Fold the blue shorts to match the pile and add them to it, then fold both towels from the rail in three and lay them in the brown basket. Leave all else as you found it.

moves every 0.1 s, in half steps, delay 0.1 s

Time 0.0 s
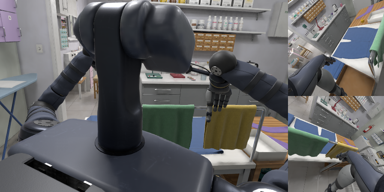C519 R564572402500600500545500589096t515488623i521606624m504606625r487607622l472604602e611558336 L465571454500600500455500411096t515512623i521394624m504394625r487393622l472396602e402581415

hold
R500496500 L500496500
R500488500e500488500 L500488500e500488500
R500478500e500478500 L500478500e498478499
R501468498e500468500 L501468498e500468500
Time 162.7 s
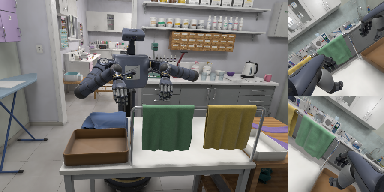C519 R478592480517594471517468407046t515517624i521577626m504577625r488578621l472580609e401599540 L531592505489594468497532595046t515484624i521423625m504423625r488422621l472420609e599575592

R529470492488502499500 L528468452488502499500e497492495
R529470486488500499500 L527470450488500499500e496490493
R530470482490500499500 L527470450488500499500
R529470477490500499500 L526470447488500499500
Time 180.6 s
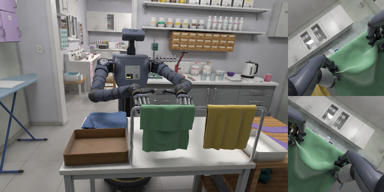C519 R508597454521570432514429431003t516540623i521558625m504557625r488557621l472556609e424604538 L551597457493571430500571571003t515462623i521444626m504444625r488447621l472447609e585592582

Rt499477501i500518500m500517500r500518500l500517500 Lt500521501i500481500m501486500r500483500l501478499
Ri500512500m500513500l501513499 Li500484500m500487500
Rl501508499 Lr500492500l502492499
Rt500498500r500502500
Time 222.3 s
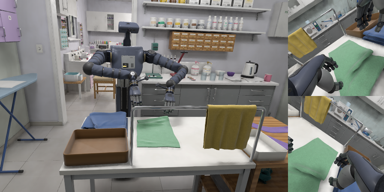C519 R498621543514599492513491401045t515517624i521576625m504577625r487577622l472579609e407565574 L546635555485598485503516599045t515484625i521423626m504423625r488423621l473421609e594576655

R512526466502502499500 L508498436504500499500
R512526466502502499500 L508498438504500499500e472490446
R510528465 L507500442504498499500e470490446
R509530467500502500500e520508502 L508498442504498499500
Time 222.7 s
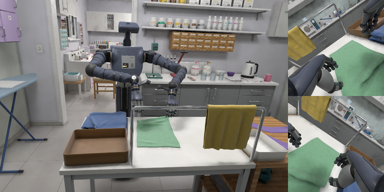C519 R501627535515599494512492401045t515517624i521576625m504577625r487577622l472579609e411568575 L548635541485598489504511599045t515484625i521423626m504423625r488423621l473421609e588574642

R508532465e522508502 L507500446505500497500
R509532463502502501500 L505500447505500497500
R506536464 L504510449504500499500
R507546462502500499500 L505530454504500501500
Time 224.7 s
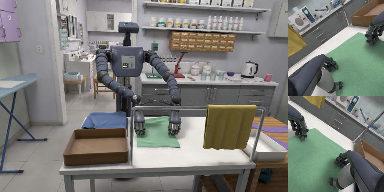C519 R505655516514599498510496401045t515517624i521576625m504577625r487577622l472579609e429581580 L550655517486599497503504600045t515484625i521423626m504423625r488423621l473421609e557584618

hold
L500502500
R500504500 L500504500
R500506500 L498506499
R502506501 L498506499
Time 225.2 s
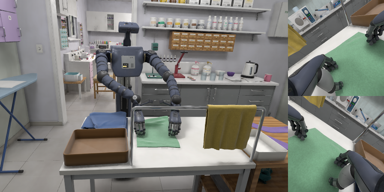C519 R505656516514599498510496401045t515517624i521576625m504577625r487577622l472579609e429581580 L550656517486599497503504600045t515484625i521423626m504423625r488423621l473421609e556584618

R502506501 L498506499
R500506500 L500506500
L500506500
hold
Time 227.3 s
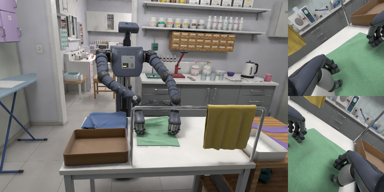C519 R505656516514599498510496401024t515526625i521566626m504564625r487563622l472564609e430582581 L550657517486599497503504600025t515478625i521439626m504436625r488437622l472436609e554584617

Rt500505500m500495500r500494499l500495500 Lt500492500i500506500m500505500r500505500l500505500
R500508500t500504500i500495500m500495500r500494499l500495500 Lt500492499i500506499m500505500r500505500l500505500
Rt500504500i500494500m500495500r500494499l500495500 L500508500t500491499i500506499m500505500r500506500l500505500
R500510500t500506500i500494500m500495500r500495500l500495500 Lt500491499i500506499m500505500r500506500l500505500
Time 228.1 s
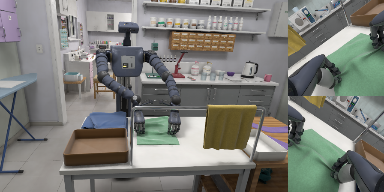C519 R505656516514599497510496401005t516534625i521553626m504554626r487550622l472551609e430582581 L550656517486599496503504600006t515469625i521451625m504446626r487450622l472449609e554584617

Rt501522493i498489496m500494498 Lt501490498i499504499m500502499r500502500
Rt502533486i498484492m501491496 Lt502477493i498510496m501504497
Rt503534485i498482492 Lt503467488i498515493m501507496
Ri499481491m501491496 Lt504465485i498518491m501508495
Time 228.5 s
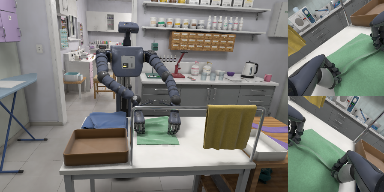C519 R505656516514599497510496401002t516536625i520551626m504553625r487548622l472549609e430582581 L550656516486599496503504600004t515469625i521452625m504449626r487453621l473451609e554584617

hold
Lm501507496
L502512501
hold
hold
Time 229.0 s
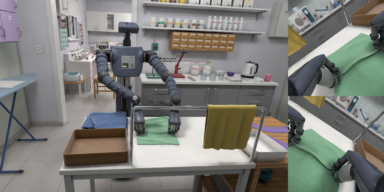C519 R505656516514599497510496401000t516537625i522552626m505553625r487548622l472549609e430582581 L550657517486599496503504600001t515466625i521451625m505451624r487453622l473451609e554584617

L502510501
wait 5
R500508500
hold
R500510500
hold
hold
hold
hold
R500512500
hold
hold
R500510500
hold
hold
R500502500 L502502501
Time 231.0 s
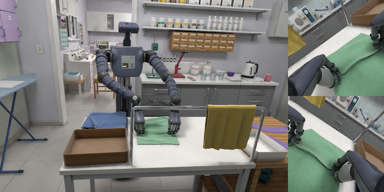C519 R505656516514599497510496401000t516537625i522552626m505553625r487548622l472549609e430582581 L550657517486599496503504600001t515466625i521451625m505451624r487453621l473451609e554584617

R500494500 L502492501
R500480500498500499500 L500478500498500499500
R500464500 L499464502
R500452500496500501500 L499452502496500499500
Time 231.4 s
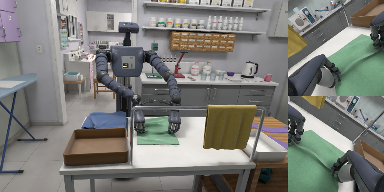C519 R505654516514599497510495401000t517537625i522552626m505553625r487547622l472549609e429581580 L550654516487599496503505600000t515466625i521450625m505451624r487453622l473451609e557584618

R500446500496500501500 L499444502496500501500
R499446498494500500500 L500444500494500500500
R499446496492498500500e481468488 L500446500490500499500
R499444496490498499500 L499442498488500499500
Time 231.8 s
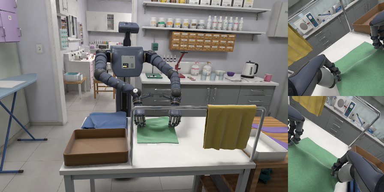C519 R505642515514599492511491401000t517537625i522552626m505553626r487547622l472549609e425576578 L550642517487599492503509600000t515466625i521450625m505451624r487453622l473451609e566579621

R500442494488498499500 L499442498489498501500
R500444494488498499500 L499442498489498501500e527474514
R498444491489500501500 L499444496488498499500e524474509
R501444490489500501500 L500446494488500499500e519478507
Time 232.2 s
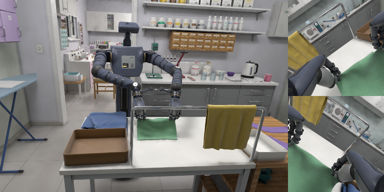C519 R505629514515598484512482402000t517537625i522552626m505553626r487547622l472549609e421570576 L550629516488598482502518598000t515466625i521450625m505450624r487453622l473451609e573574625

R499444489490498499500 L498444493489500501500
R499444489488498499500 L498442491489498501500
R499444489488498499500 L498444493490498499500
R501444490490498499500e495470494 L500446494490500499500
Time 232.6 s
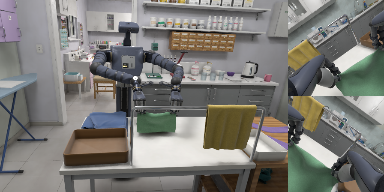C519 R505617511515596476513474404000t517538625i522552626m505553626r487547622l472549609e419565574 L549617513488596474501526596000t515466625i521450626m505450624r487453622l473451609e576570626

R499444489490498499500m500490495 L500446492490500499500
R499446487490498499500 L500444492490498499500
R499446487492500500500 L498444491490498499500
R499444487492500500500 L499444489492500500500
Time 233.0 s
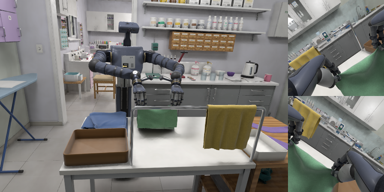C519 R505605508516594469514466407000t517538625i522553626m504553626r487547622l472549609e417559573 L549604511489594467500534594000t515465624i521450626m505450624r487453622l473451609e578567627

R499446487492498500500e499474498 L499446487492500500500
R500446485492498500500e496470499 L499446487492498500500
R501446484492498500500 L499446487492498500500
R501446484490500499500 L499446487492500500500
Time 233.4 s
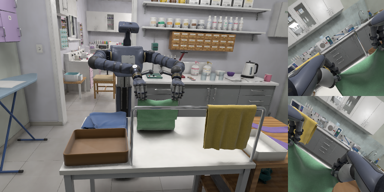C519 R505593505517591463514461409000t517538625i522553626m504553626r487547622l472549609e417554573 L549592508489591461500539592000t515465624i521450626m505450624r487453622l473451609e578563626

R501446484490500499500 L500446485490500497500e498476493
R501446484492498500500 L498446485490498497500
R501448484492498498500e504474499 L500448485492498500500
R500454485492500498500 L500454485494500500500
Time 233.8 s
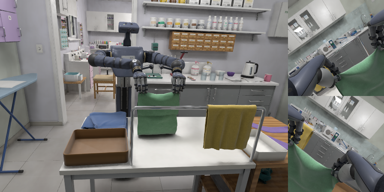C519 R505582501517589458515455412000t517538625i522553626m504553626r487547622l472549609e417549573 L549582505491589455500545589000t515465624i521450626m505450624r487453622l473451609e578558625

R499464487494500500500 L499462489494500500500
R501472490496500501500 L500474492
R500480492496500499500 L502480494496498499500
R501490498
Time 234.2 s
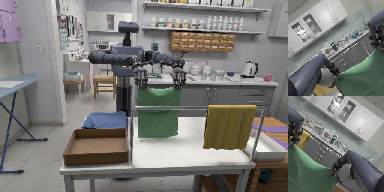C519 R505573498518587454515451414000t517538625i522553626m504553626r487547622l472549609e418545573 L550573502491587452499549587000t515465624i521450626m505450624r487453622l473451609e576555623

L498496499
hold
hold
hold
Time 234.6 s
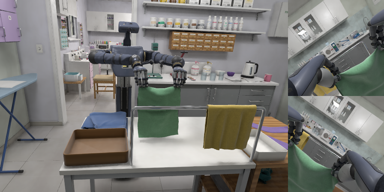C519 R505572498518586453515450414000t517538625i522553626m504553626r487547622l472549609e418545573 L549572502491587451499549587000t515465624i521449626m505450624r487453622l473451609e576555623

hold
hold
hold
hold
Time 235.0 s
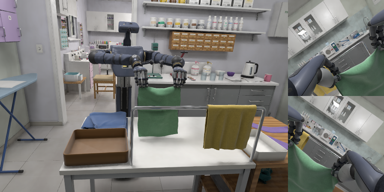C519 R505572498518586453515450414000t517538625i522553626m504553626r487547622l472549609e418545573 L549572502491587451499549587000t515465624i521449626m505450624r487453622l473451609e576555623

hold
hold
hold
hold
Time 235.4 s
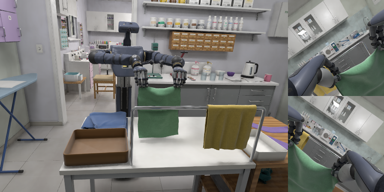C519 R505572498518586453515450414000t517538625i522553626m504553626r487547622l472549609e418545573 L549572502491587451499549587000t515465624i521449626m505450624r487453622l473451609e576555623

hold
hold
hold
hold
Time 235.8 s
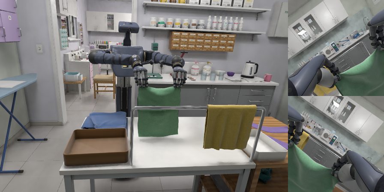C519 R505572498518586453515450414000t517538625i522553626m504553626r487547622l472549609e418545573 L549572502491587451499549587000t515465624i521449626m505450624r487453622l473451609e576555623

hold
hold
hold
hold
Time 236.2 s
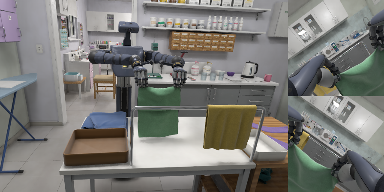C519 R505572498518586453515450414000t517538625i522553626m504553626r487547622l472549609e418545573 L549572502491587451499549587000t515465624i521449626m505450624r487453622l473451609e576555623

hold
hold
hold
hold
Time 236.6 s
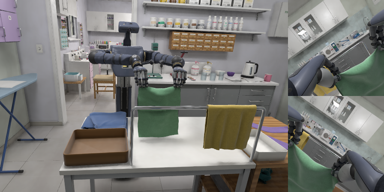C519 R505572498518586453515450414000t517538625i522553626m504553626r487547622l472549609e418545573 L549572502491587451499549587000t515465624i521449626m505450624r487453622l473451609e576555623

hold
hold
R499504504 L501502504
R498506508 L500506508
R497510512 L499510512498500501500
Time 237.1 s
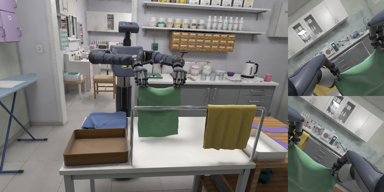C519 R505573498518586453515450414000t517538625i522553626m504553626r487547622l472549609e417545573 L549572502491587451499549587000t515465624i521449626m505450624r487453622l473451609e576555623

R498512514498498499500 L500514515
R499516518 L499518518498502499500
R496520522496500501500 L498518520496502499500
R495524526 L499522525496500501500
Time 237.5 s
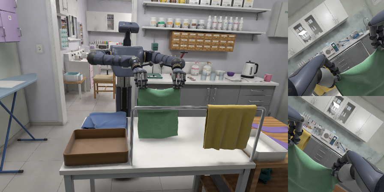C519 R505575501519586452515450415000t517538625i522553626m504553626r487547622l472549609e415547573 L549576505491586450499551586000t515465624i521449626m505450624r487453622l473451609e579557626

R496526528498500499500 L498526529498500501500
R497526530496500499500e485510500 L497526532498500501500
R496528534e486510498 L496528534
R496528536e488512499 L496530534498500499500
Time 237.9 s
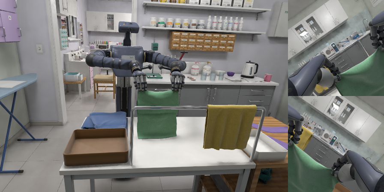C519 R504581507519584450515447416000t517538625i522553626m504553626r487547622l472549609e412550573 L549581511491584447499553585000t515465624i521449626m505450624r487453622l473451609e583562632

R496530536498500501500e489514501 L496528534e512516516
R496528534 L496528536498502499500
R496528536498500499500 L495528538496502501500
R496530536 L498530537
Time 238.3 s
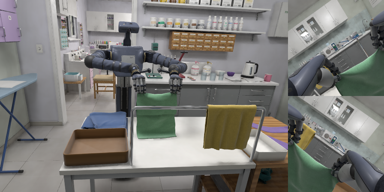C519 R503587514518584448515446417000t517538625i522553626m504553626r487547622l472549609e410553573 L548587519491584446500554584000t515465624i521449626m505450624r487453622l473451609e587567638

R496528536498500499500 L496528534498500499500
R496528534 L496530534498500499500
R496530534498500499500e496512501 L496530536498500499500
R496528536496500501500 L496530536498500499500
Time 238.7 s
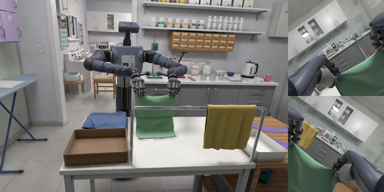C519 R502594522519583447515444418000t517538625i522553626m504553626r487547622l472549609e409558573 L547594527491582444499556583000t515465624i521449626m505450624r487453622l473451609e590573645

R498528537 L498528535498500499500
R498530535498500499500 L496528534498500501500
R496530534 L496530534496500501500
R496530536498500499500 L496532536
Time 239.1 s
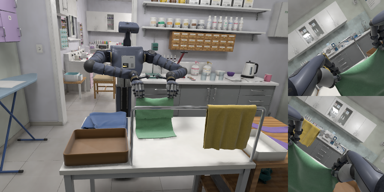C519 R501600530519581445515442420000t517538625i522553626m504553626r487547622l472549609e409561574 L547600534491581443499558582000t515465624i521449626m505450624r487453622l473451609e592578652

R496530534496500501500e501518502 L496530536498500499500
R496530536e506512502 L496530534498500499500
R496530536498500499500 L496530534496500499500
R496530534498500499500 L496530534e503516532
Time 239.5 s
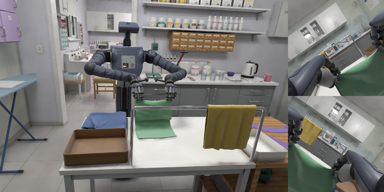C519 R501607538519580444515441421000t517538625i522553626m504553626r487547622l472549609e409565574 L546607542491580441499559581000t515465624i521449626m505450624r487453622l473451609e593584659

R496530534498500499500 L496530534498500499500e503512532
R496528534496500499500 L496530534498500499500e501516534
R496530534 L496530534498500501500e499520533
R496530534496500501500 L496530534496500501500e498520535
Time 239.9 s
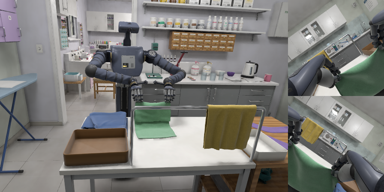C519 R500612544520579442514439422000t517538625i522553626m504553626r487547622l472549609e410570575 L545613549492579439500561579000t515465624i521449626m505450624r487453622l473451609e593587666

R496530534 L496532534496500499500
R496532534496500499500 L496530534496502499500
R496532534496500499500 L496530534496502499500
R496530534496500501500 L496530534496500499500
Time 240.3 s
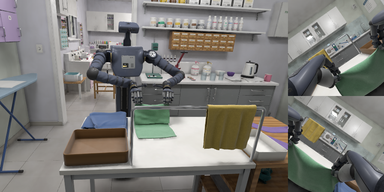C519 R499619552520578440515437424000t517538625i522553626m504553626r487547622l472549609e412576577 L545619556492577437500563578000t515465624i521449626m505450624r487453622l473451609e592591674

R496530534 L496532534496500501500
R496530536496500499500e514522508 L496532534496500501500
R496530534496500499500 L496532534
R496532534496500501500 L496532534496500499500
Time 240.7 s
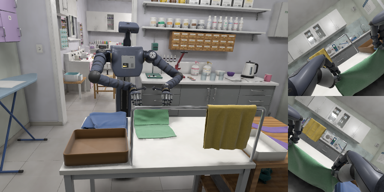C519 R498627560520575437514435426000t517538624i522553626m504553626r487547622l472549609e415582579 L544627565491575435500566575000t515465624i521449626m505450624r487453622l473451609e590596683

R496532534 L497530532
R496532534496500499500 L496532534496500499500
R497532532496500499500 L494532534496500501500e481520538
R497532532496500499500 L495534532496498501500
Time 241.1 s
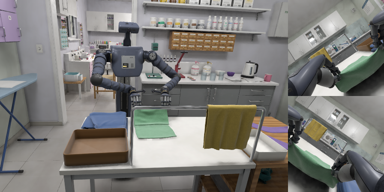C519 R498634568520574435514432428000t517538624i522553626m504553626r487547622l472549609e417588582 L543634572492574433501567574000t515465624i521449626m505450624r487453622l473451609e587601691

R495532532496500499500e499544527 L497532530494500498500
R497534532494500500500e491554533 L497532532494500498500
R495532532494500500500e492554535 L497532532494500500500
R497532532494500498500e491550537 L496534530494500500500
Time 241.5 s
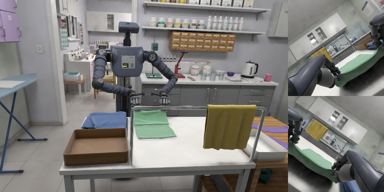C519 R497641575520571433514430430000t517539624i522553626m504553626r487547622l472549609e418597587 L543641579492571430501570571000t515465624i521449626m505450625r487453622l473451609e581606700

R496534530494500498500e491546539 L497534530494500500500
R497532530494500498500e491544539 L498532529494500498500
R496530528494500500500e491542539 L496532528494500498500
R498526522494500500500e489538537 L497526524
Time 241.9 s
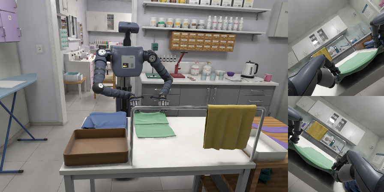C519 R496648581521568430513427433000t517539624i522553626m504553626r487547622l472549609e416608596 L542648586492568427501573568000t515465624i521449626m505450625r487453622l473451609e572612710

R499524518e488532534 L498522520496500499500
R497520516496500499500e489526530 L497518516496500499500
R497516516e493520525 L498516514496500499500
R499512512498498499500e494516519 L499514510
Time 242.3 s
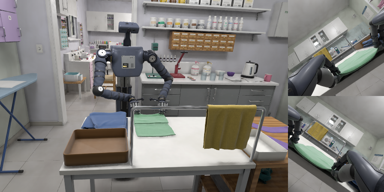C519 R496653586521566427513425436000t517539624i522553626m504553626r487547622l472549609e414615603 L542653590493565425501576565000t515465624i521449626m505450625r487453622l473451609e573610711

R500510508498498499500e494512515 L498510508
Re497506512
hold
hold
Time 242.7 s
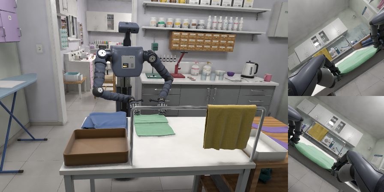C519 R496655588521564427514424437000t517539624i522553626m504553626r487547622l472549609e413617607 L541655592493565424501576565000t515465624i521449626m505450625r487453622l473451609e573610711

hold
R500500500500502500500t502527488i498483493m501493496r500502500l499502500 L500500500498500501500t503473488i498517492m499504497r500497501l499497501
Rt500508496i499501500m500505499r499511501l498511502e495510511 Lt501490495i500500498m499492500r499489501l497489502
R499502502t498485500i499516500m500514500r499521501l499523501 L500502500500500500500t500511500i500481501m499480502r498472502l498477501
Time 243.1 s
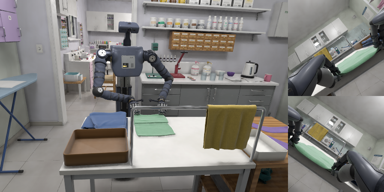C519 R496655588521564426513424437000t517539624i523553626m504554626r487548622l472550609e413617607 L541655592493564424501577564000t515464624i521449626m505450625r487453622l473451609e574610711

Rt497477500i497523500m500518500r500523501l500524500e492508512 Lt499520501i499478500m500477501r499471501l500474499
Rt498474501i498522498m500515500r501515500 Lt499524501i499479499m500481500r501481499
R500502500t499486500i499513498m500512499r501509499l501508499 L499502502t500513501i499488499l502490499
R502502499t500496500i499504499m500507500r501507499l501505499 Lt500504500m500496500
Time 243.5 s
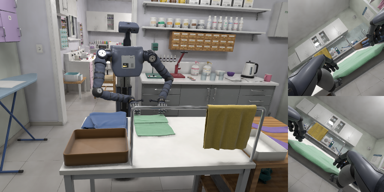C519 R496656588521565426513424437037t515520625i522573626m504570625r487571623l471574610e411619609 L541656592493564424501577564037t515480625i521428626m504427625r486424623l471425610e574610710

Rt500501500m500504500r500505499 L500502500t500499500i500498500
R500502500
R500502500t500501500
Re498506508 L498502499
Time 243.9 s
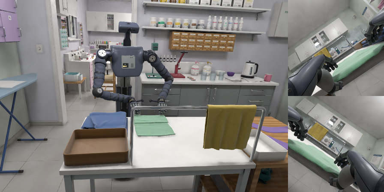C519 R496656588521564426513424437046t515516624i521577625m504577625r487577621l472579609e412619610 L541656592493564424501577564045t515483624i521423625m504423625r487423622l472421610e574610710

hold
hold
hold
R500494508 L500492508500498500500
